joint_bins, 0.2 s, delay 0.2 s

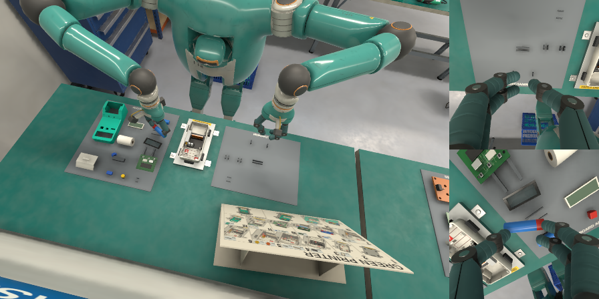R joints 109 58 -95 115 -86 70 22, 423 -123 67, -1 0 -100, -56 -83 1, 41, tips 0 -29 145, 12 33 147, -12 25 145. L joints 106 86 -79 122 -77 84 -31, 411 261 168, 0 0 -100, 0 -100 0, 12, tips 0 15 146, 12 -14 147, -12 -14 147. Torso joints 440. Base. Camera 815 155 761, -46 -3 -89, -21 98 8

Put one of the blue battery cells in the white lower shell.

132 118 128 116 135 130 182 53 128 128 128 128 128 128 128 128 128 128 128 128 128 128 128 128 24 128 128 128 128 128 128 128 128 128 128 128 128 128
